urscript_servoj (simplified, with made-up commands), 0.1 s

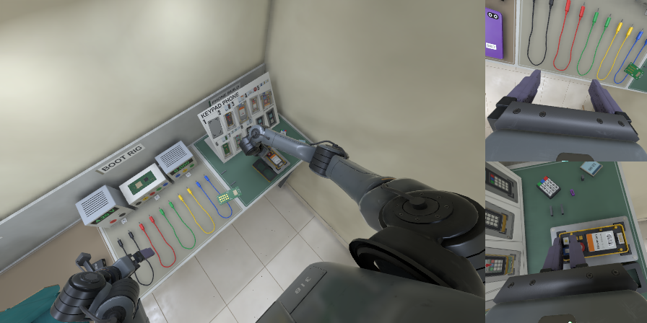R joints 30 30 -40 59 -61 -82 -10, 472 -430 41, -4 -62 -79, -100 -1 6, 17. L joints -8 11 -6 128 38 -115 160, 370 269 227, 12 -10 -99, 9 -99 11, 94. Torso joints 600. Base. Head -40 66. Camera 206 -38 890, 31 -26 -91, -64 -77 0
right: servoj([0.5163, 0.5199, -0.7032, 1.0279, -1.0620, -1.4349, -0.1725])
right: rq_move(208)
left: servoj([-0.1343, 0.1968, -0.1015, 2.2265, 0.6553, -2.0114, 2.7877])
left: rq_move(0)
set_torso([0.600])
set_base([0.000, 0.000, 0.0000])
set_head([-0.6930, 1.1503])

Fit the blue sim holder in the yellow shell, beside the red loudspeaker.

right: servoj([0.5209, 0.5175, -0.7089, 1.0180, -1.0563, -1.4280, -0.1783])
right: rq_move(216)
set_base([0.000, 0.000, -0.0001])
